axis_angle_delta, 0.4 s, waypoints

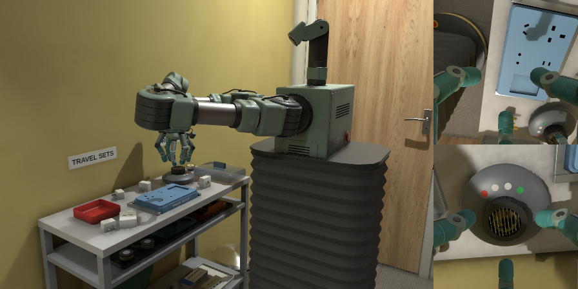R 560 86 94, 0 0 -100, 59 81 0, 69, tips 0 -43 146, 37 21 147, -37 22 147. L 389 287 171, 0 0 -100, 77 64 0, 58, tips 0 37 146, 32 -18 147, -32 -18 147. Base. Camera -373 1147 472, 56 -80 -22, -82 -57 0

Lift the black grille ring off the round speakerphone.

right position: 0.1 -0.1 -3.8; rotation: -0.02 0.01 -1.00 1.9; gripper: 6.6; thumb: 0.0 0.4 0.0; index: -0.4 -0.2 0.0; middle: 0.4 -0.3 0.0
left position: 0.0 0.0 0.0; gripper: 5.8; thumb: 0.0 0.0 0.0; index: 0.0 0.0 0.0; middle: 0.0 0.0 0.0
base: 0.0 0.0 0.0
